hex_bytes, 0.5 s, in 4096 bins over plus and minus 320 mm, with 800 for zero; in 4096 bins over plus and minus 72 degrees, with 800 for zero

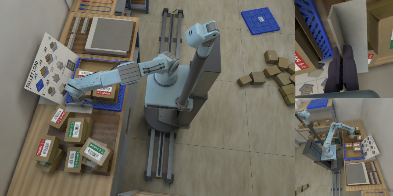R -383 1180 454, -5 99 -14, -8 -15 -99, 2. Base. Camera 1391, 0 92 39, 100 0 0

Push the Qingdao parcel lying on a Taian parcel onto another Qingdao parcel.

7BE8457E65A480F7D3FFF800800800
